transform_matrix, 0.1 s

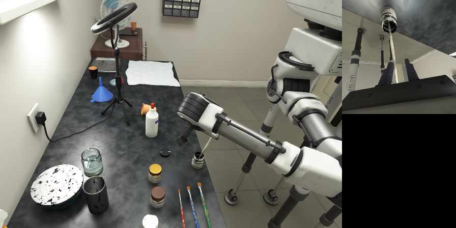R 496 58 129, -47 -47 -74, 71 -71 0, 32. Camera 720 575 577, -13 -80 -58, -99 9 9
matrix: 0.527 0.708 -0.471 0.496 0.526 -0.707 -0.473 0.058 -0.668 0.002 -0.744 0.129; gripper: 0.032

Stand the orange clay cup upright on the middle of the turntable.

matrix: 0.527 0.707 -0.472 0.496 0.526 -0.707 -0.473 0.058 -0.668 0.001 -0.744 0.129
